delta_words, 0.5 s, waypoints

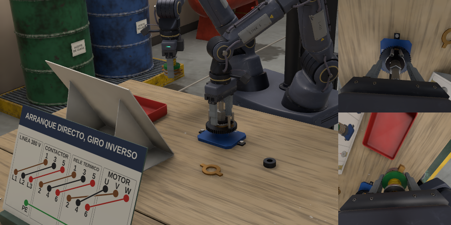R -25 596 1684, 0 100 0, 13 0 99, 57. L 126 683 1472, 0 100 -1, -64 0 -77, 70. Base. Camera 759, -2 41 91, 100 6 0

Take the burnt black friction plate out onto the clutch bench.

R up 2 close 12 L up 1 tipaway 0 close 23 B500500500
